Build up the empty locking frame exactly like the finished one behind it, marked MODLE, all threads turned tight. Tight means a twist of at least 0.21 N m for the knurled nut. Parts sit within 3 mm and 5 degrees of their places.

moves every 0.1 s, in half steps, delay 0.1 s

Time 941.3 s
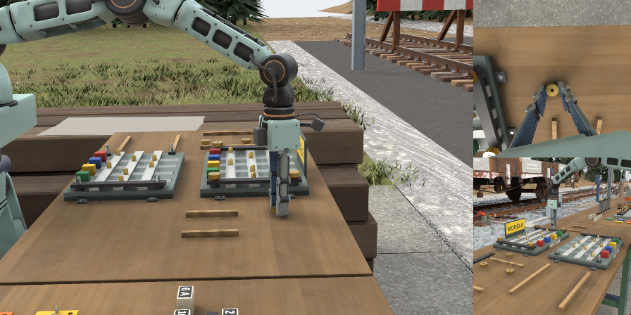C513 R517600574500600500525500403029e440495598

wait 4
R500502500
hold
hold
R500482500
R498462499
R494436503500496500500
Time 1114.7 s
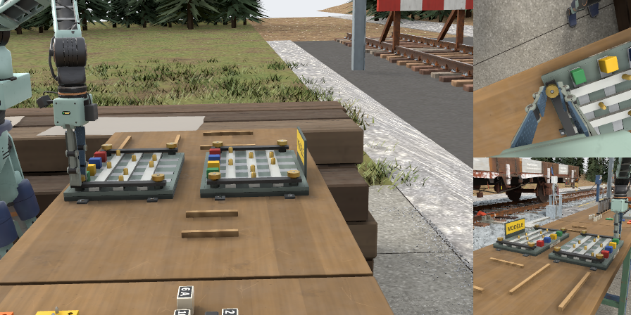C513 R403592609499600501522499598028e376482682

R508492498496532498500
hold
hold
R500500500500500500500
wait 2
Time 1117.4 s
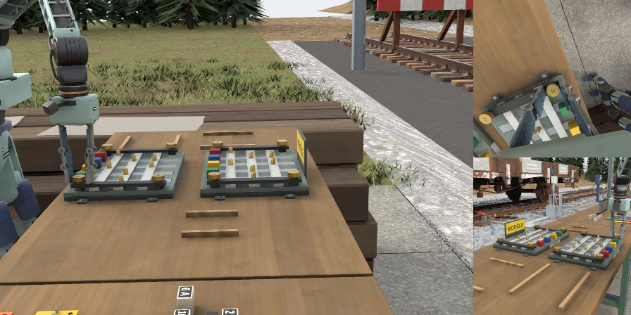C513 R404591609500600500400500504037e368477675

R500500500502382501500
R500502500502380501500
R497502501502380501500
R499502502502380501500
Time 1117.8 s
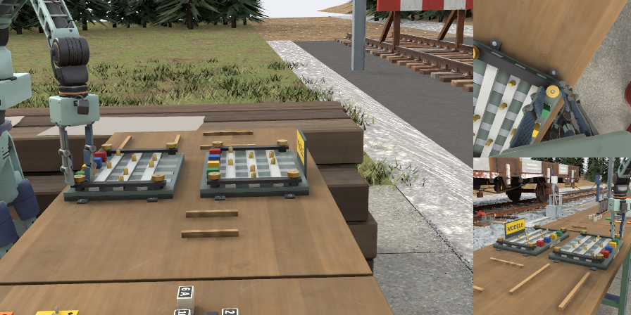C513 R404591609500600500435500424037e363476671

R499502502502382501500
R500502500502380501500
R500500500502380501500
R500500500502382501500
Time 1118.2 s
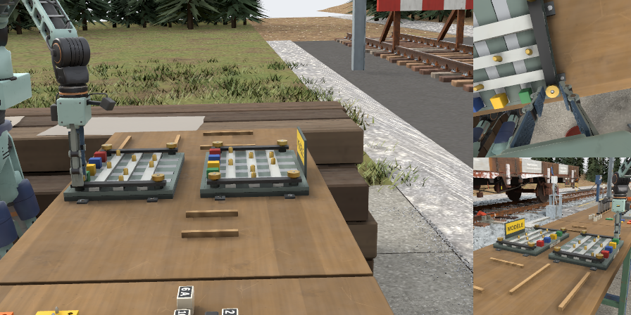C513 R404591609500600500519500402037e357475667

R499502502502382501500
R499502502503380499500
R499502502504380500500
R499504502502382501500
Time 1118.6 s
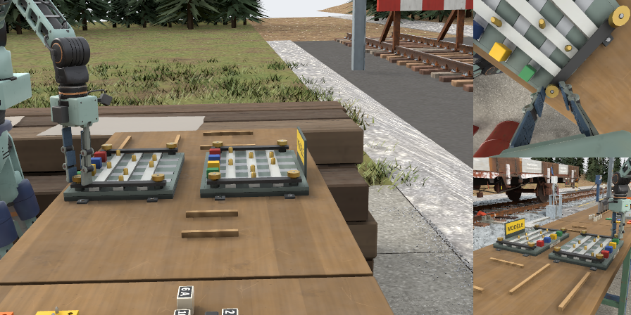C513 R404591609500600500588500453037e351476663

R501504503502384501482
R501504503502422501500
R500504500502466501500
hold
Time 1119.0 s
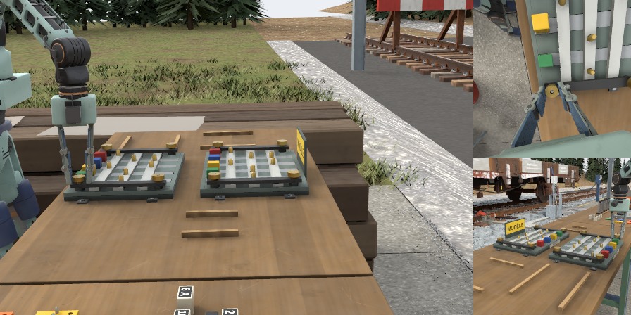C513 R404590609500600500598500519029e347478659

hold
hold
R502504501500506500500
R502504501498542499500
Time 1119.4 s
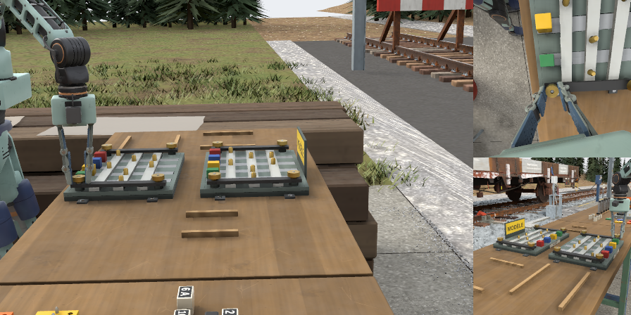C513 R404590609500600500598500520028e347478659

R502502501498590499500
R502502501497616501500
R500502500497622501500
R500502500497622501500
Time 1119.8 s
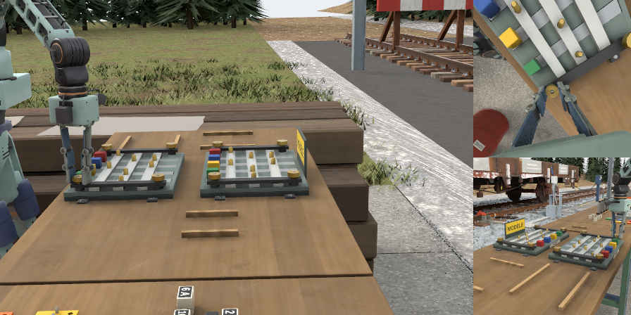C513 R404591609500600500590500457028e350477662

R500502500497622501500
R500500500498622499500
R500500500498622499500
R500500500497620501500
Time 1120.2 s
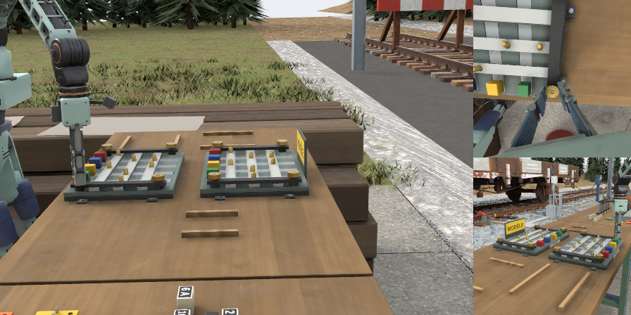C513 R404591609500600500522500403028e355476666

R500498500497618501500
R500498500497620501500
R500498500497622501500
R502498501496620500500
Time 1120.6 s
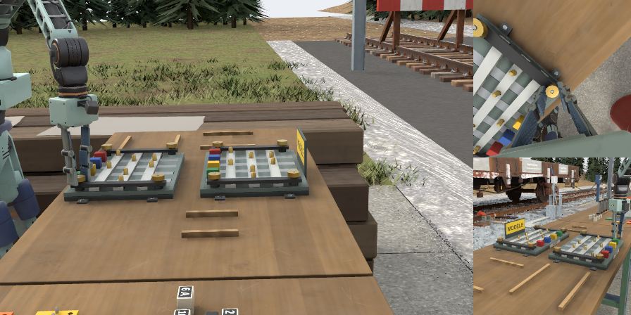C513 R404591609500600501437501422028e361476670

R502498501496618500500
R502498501497618501500
R503496499497620501500
R504496500497620501500
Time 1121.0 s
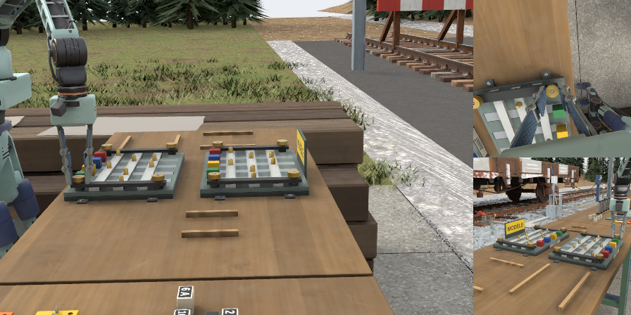C513 R403591609500600501400500499028e366477674

R504496500497622501500
R504496500496620500500
R504496500496620498500
R507496499496620498500
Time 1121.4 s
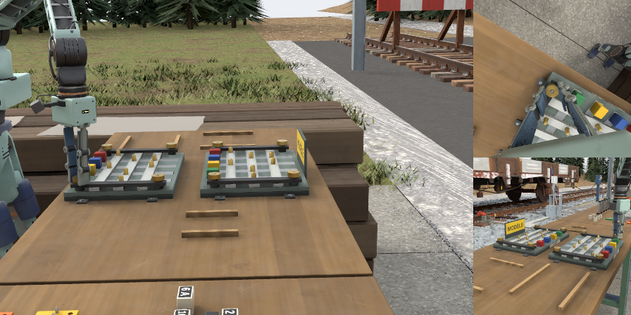C513 R403592609500600500438500578028e372479678

R507494499496618498500
R507494499496620498500
R507494499496616498500
R507494499496580498500
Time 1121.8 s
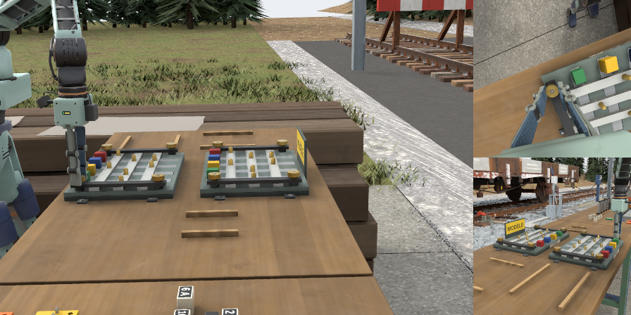C513 R403592609499600501521499598028e376482682

R507494499496532498500
hold
hold
R500500500500500500500
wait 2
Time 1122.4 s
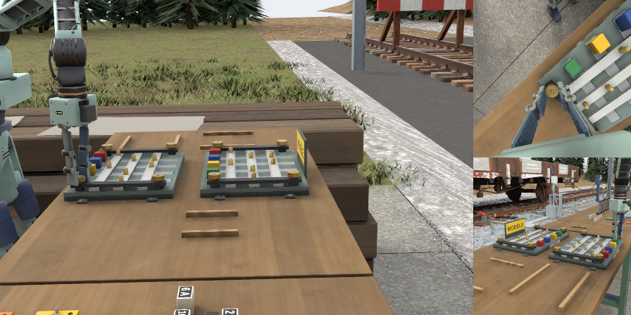C513 R403592609500600501546499589028e378484683

hold
R502500501500498500510
R502500501500498500509
hold
hold
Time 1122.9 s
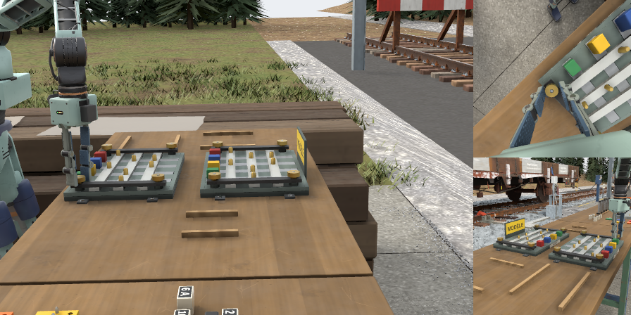C513 R403592609500600501545499589037e378484683

R498500499498490499500
R501498498498446499500
R505494498500402500500
R504496497501382503500
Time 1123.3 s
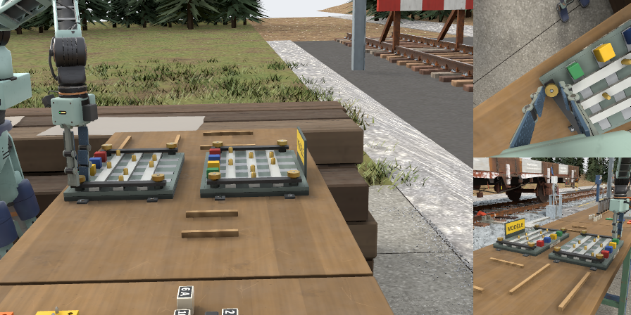C513 R403592609500600500520500598037e377482683

R501500498501380503500
R500500500502378501500
R497500501503380499500
R497502501502382501500
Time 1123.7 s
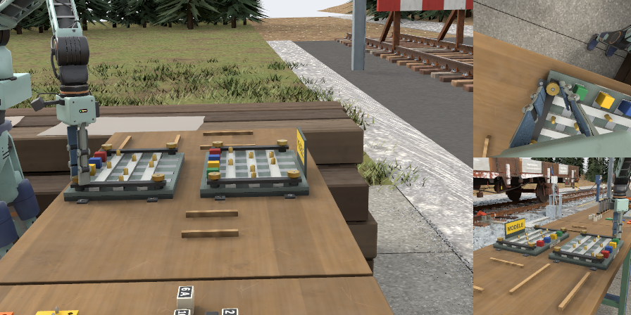C513 R404591609500600500435500576037e373479679

R500502500502382501500
R500500500502382501500
R498500499502380501500
R499500502502382501500
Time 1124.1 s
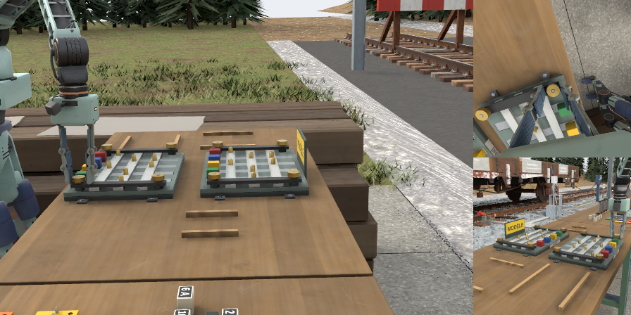C513 R404591609500600500400500498037e368477675

R500502500502378501500
R500502500502378501500
R500502500502380501500
R499502502504382502500
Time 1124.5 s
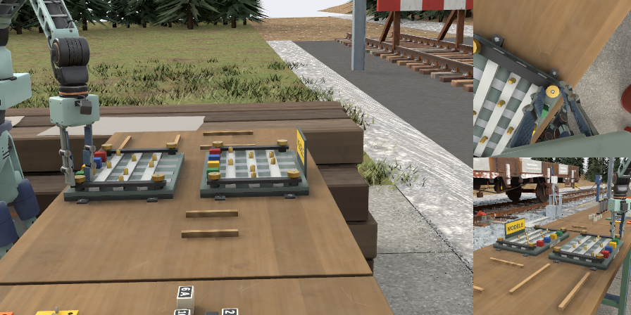C513 R404591609500600500439500420037e362476671

R497502501504380502500
R500502500502382501500
R499502502503382499500
R499502502503378499500
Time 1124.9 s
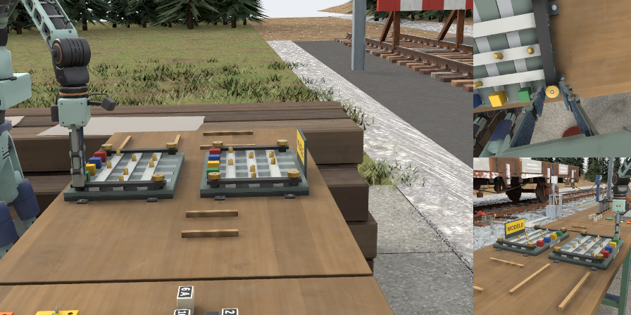C513 R404591609500600500525500403037e357476667

R498500499502382501500
R501504503502378501500
R502506505503380499500
R500506504504378500500
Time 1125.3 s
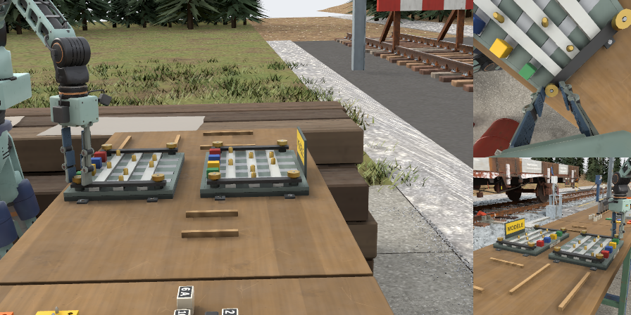C513 R404591608500600499591500459037e351477663

R498506504504392502482
R501506503502434501500
hold
hold
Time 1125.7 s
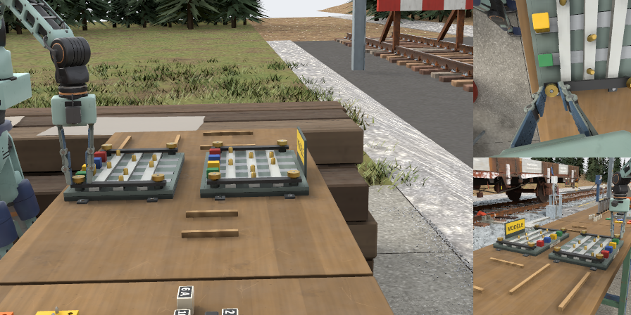C513 R404590608500600500598500520029e347478659

hold
hold
R501506503500512500500
R501506503500554500500
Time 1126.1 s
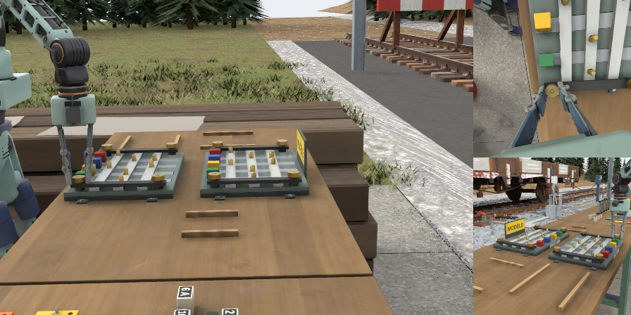C513 R404591608500600500598500519028e347478659

R501504503500596500500
R502504501499616502500
R502504501497614501500
R502504501497586501500
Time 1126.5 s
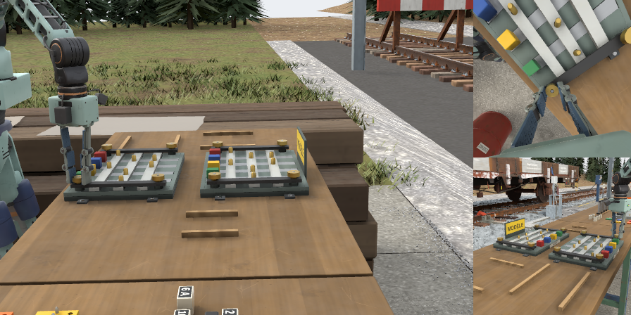C513 R404591609500600500589500454028e350477662

R502504501499558502500
R502504501500546500500
R502504501500544500500
R502504501500542500500
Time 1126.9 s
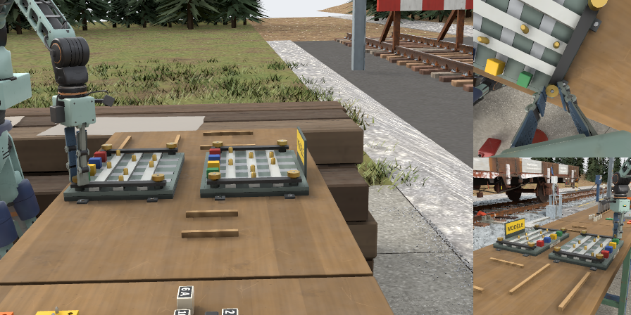C513 R404591609500600500562500421028e353476664

R502502501499548502500
R502502501499578502500
R502502501498606499500
R502502501498618499500
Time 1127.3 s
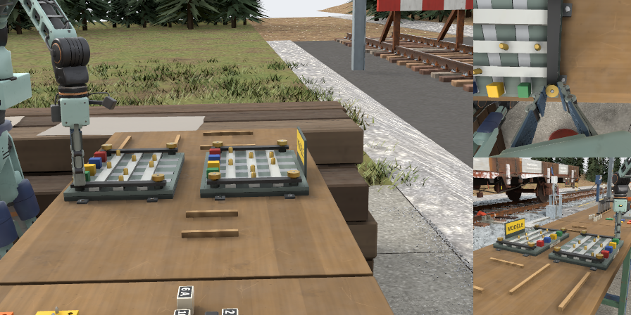C513 R404591609500600500519500402028e356476666

R502502501497618501500
R502500501497618501500
R503500499496610500500
R503500499497582501500
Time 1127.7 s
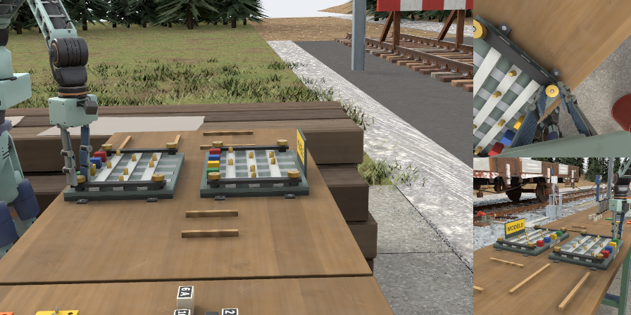C513 R404591609500600501437501422028e361476670

R503500499497556501500
R503500499497542501500
R504500500497538501500
R504500500497540501500
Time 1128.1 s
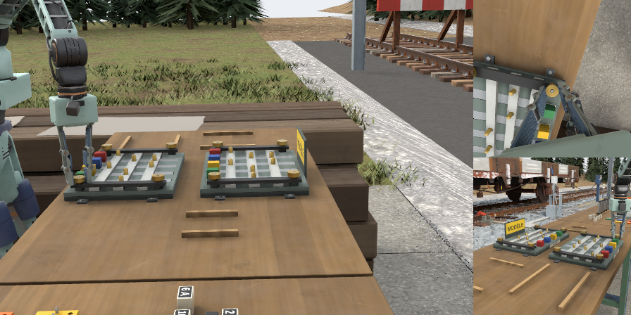C513 R403591609500600501411501455028e364476672

R504500500499548502500
R504500500498574499500
R504500500498594499500
R504498500498574499500
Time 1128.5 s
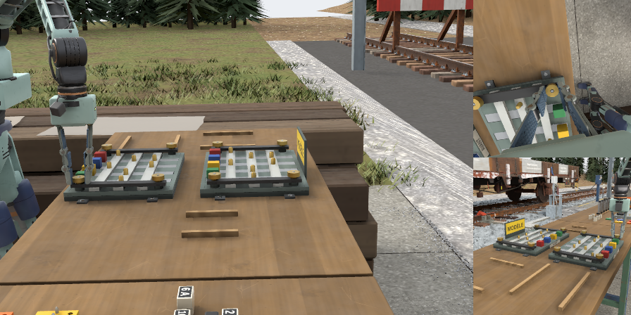C513 R403591609500600500400500500028e366477674

R504498500497544501500
R504498500497528501500
R505498498500526500500
R505498498500526500500
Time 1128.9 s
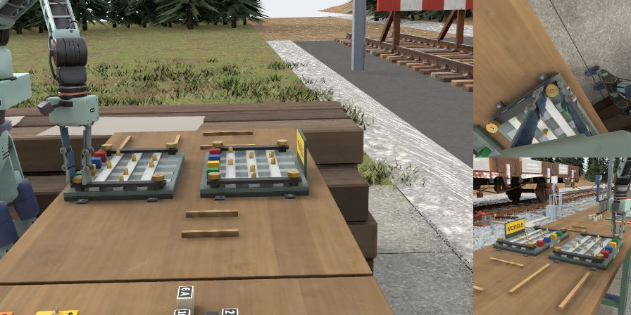C513 R403592609500600500406500533028e369477676

R505498498498526499500
R505498498498522499500
R505498498498518499500
R505498498498516499500
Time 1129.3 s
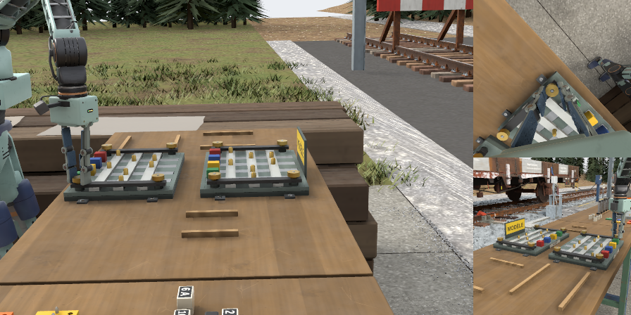C513 R403592609500600500413500550028e370478677

R505498498498518499500
R505498498500518500500
R505498498498520499500
R505498498498532499500
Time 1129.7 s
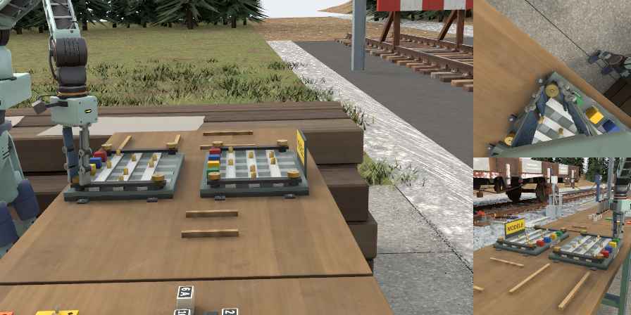C513 R403592609500600501421500561028e371479677

R505498498498542499500
R505498498498536499500
R505498498498524499500
R505498498498520499500
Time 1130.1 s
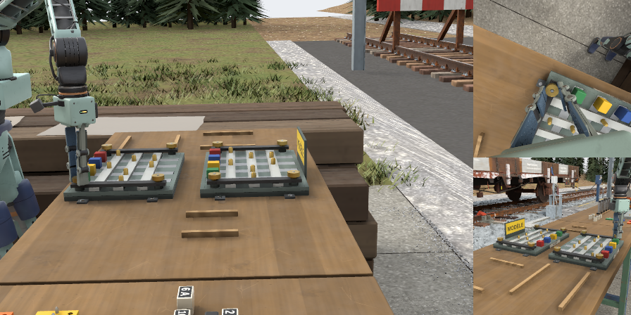C513 R403592609500600500439500579028e372479679

R505498498498518499500
R500500500500496500500
hold
hold
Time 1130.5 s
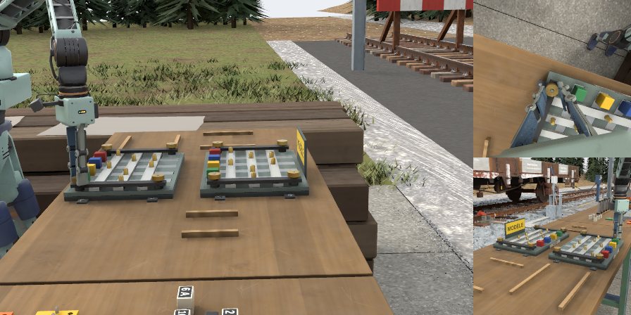C513 R403592609500600500443500582028e373479679

hold
hold
R500500500500524500500
R500500500500544500500
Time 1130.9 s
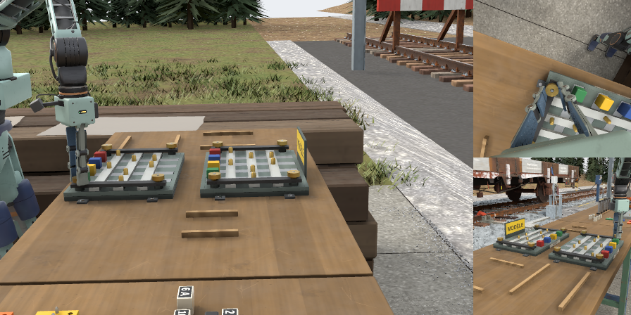C513 R403592609500600500444500583028e373479679

R500500500500534500500
hold
hold
R500500500500504500510
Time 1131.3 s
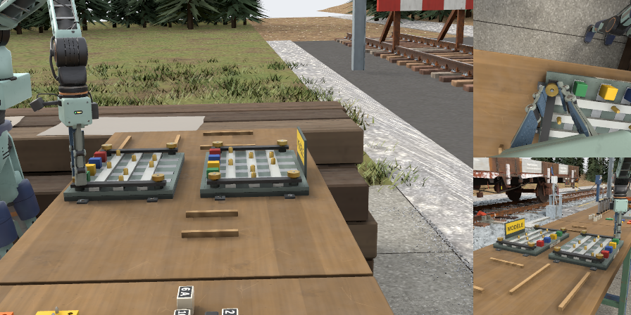C513 R403592609500600500460500592028e374480680

R500500500500504500509
hold
hold
R500498500
R500484500
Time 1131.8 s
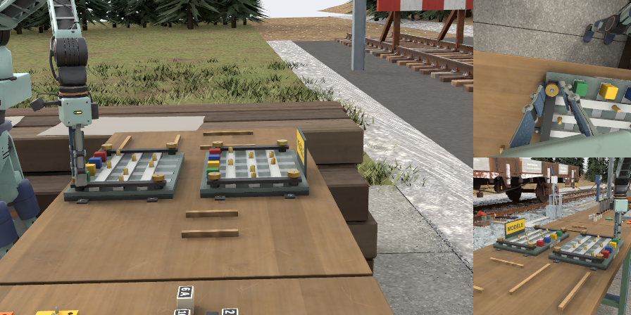C513 R403592609500600500462500592037e374480680

R500464500500500500540
R500438500500500500540
R500416500500500500540
R500404500500500500540
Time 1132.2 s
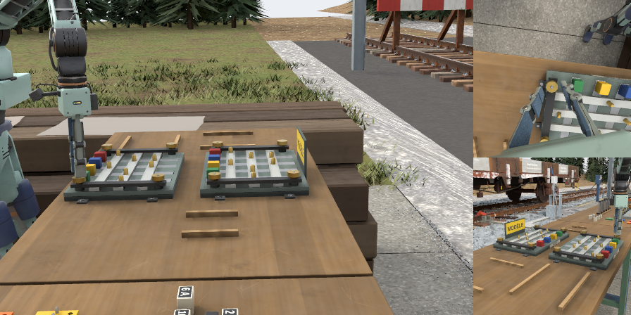C513 R403584609500600500462500592049e373476682

R500402500
R500412500
R500430500
R502454501
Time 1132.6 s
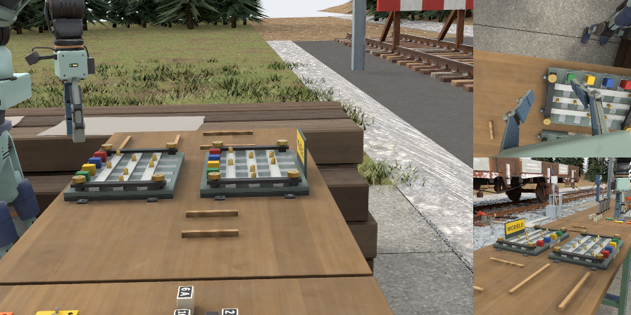C513 R403564609500600500462500592089e369466685

R502470501
R500486500
hold
hold
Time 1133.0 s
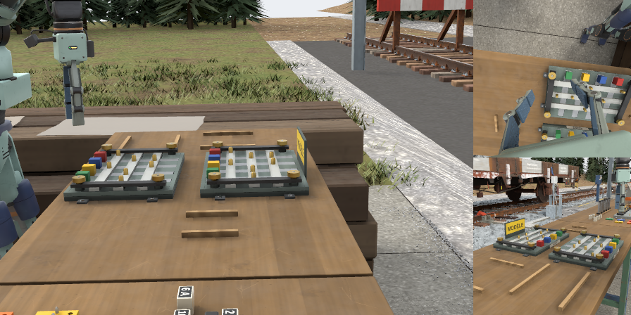C513 R404557609500600500462500592089e368464686

hold
hold
hold
hold
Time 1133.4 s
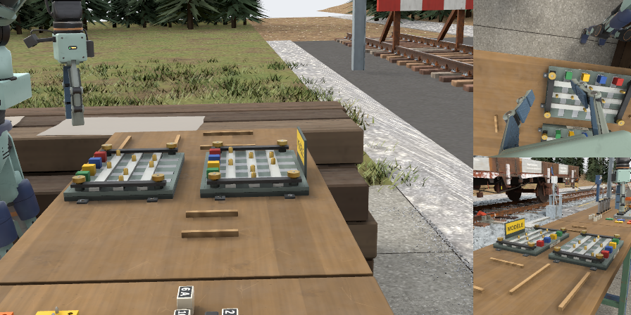C513 R403557609500600500462500592089e368464686

hold
hold
hold
hold
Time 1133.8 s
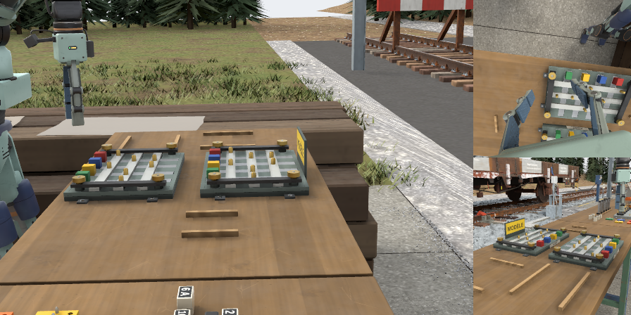C513 R403557609500600500462500592089e368464686

done
